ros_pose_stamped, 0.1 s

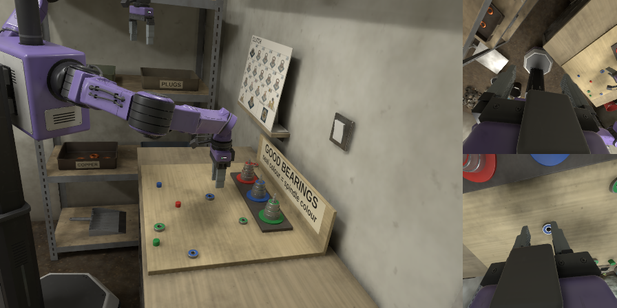R 387 -496 933, 0 -1 -100, -58 -81 0, 44. L 492 51 1317, 0 0 -100, 0 -100 0, 94. Base. Camera -412 -1122 1481, 74 54 -40, 62 -78 11
right_pose: {position: {x: 0.3866, y: -0.4963, z: 0.9327}, orientation: {x: 0.952, y: -0.306, z: 0.003, w: 0.003}}
right_gripper: {position: 0.0442}
left_pose: {position: {x: 0.4917, y: 0.0508, z: 1.3167}, orientation: {x: 1.000, y: 0.000, z: 0.000, w: 0.000}}
left_gripper: {position: 0.0940}
base: {forward: 0.0000, left: 0.0000, turn_left: 0.000}

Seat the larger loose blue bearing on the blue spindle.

right_pose: {position: {x: 0.3554, y: -0.4959, z: 0.9145}, orientation: {x: 0.952, y: -0.306, z: -0.001, w: 0.002}}
left_pose: {position: {x: 0.4921, y: 0.0503, z: 1.3164}, orientation: {x: 1.000, y: 0.000, z: 0.000, w: 0.000}}
